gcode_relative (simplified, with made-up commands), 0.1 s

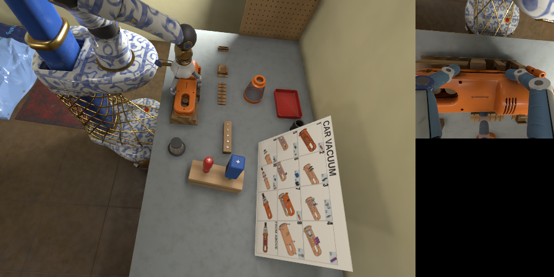R 355 -107 859, -8 8 -99, 44 90 4, 103, tips 0 -58 146, 39 28 146, -63 34 145. Base. Camera 433 -708 1582, 6 44 -90, 100 4 8

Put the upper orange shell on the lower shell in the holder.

G91 G1 X-0.1 Y-1.5 Z-0.6 A0.0 B0.0 C0.0 S87.8
